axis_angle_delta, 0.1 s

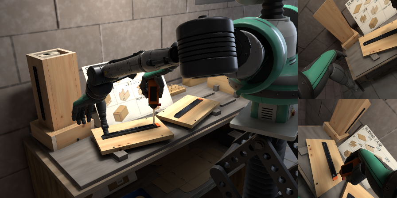R 412 72 1025, 5 0 -100, 99 16 5, 33, tips -2 18 122, 21 63 124, 5 70 125, -13 76 121, -28 82 110. L 393 398 1041, -1 -1 -100, -97 26 1, 96, tips 15 12 123, 21 -106 124, 4 -106 125, -13 -107 122, -28 -104 102. Base. Camera -207 944 1454, 54 -75 -38, -82 -58 -3

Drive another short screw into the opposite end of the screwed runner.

right position: 0.1 -0.1 -1.3; rotation: 0.59 0.25 -0.77 1.3; gripper: 1.9; thumb: 2.0 4.3 -1.4; index: 0.0 -1.4 -0.5; middle: 0.0 -1.2 -0.4; ring: 0.0 -0.5 -0.1; little: 0.0 0.1 0.0
left position: 0.2 0.0 -0.1; rotation: -0.17 0.98 0.01 0.1
base: 0.0 0.0 0.0
